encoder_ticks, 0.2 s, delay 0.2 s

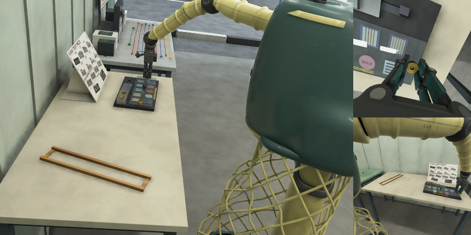R joints 98 23 9 50 -17 -49 143, 927 -497 59, 0 0 -100, 45 -89 0, 23. Torso joints 845. Base. Camera -5 1194 835, 33 -81 -48, -89 -44 13
3161,2306,2152,2618,1859,1495,3677,23,845,0,0,2048

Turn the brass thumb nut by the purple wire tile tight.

3163,2301,2141,2618,1873,1496,3720,39,845,0,0,2048
